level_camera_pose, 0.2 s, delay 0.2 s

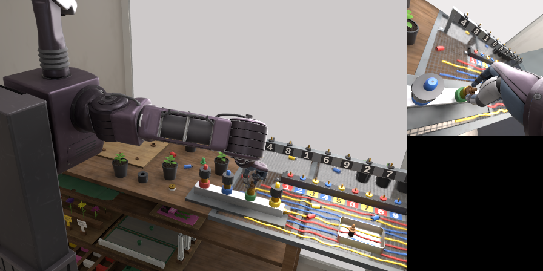R 188 668 991, 0 100 0, 82 0 57, 10, tips 13 23 104, 13 55 105, 5 36 63, -8 34 56, -18 33 50. Base. Camera 773, 2 45 89, 100 -5 0
R547667498500600500582500557010t500500500i500500500m500500500r500500500l500500500 B500500500

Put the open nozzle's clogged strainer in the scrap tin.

R547667498500600500582500557004t500505500
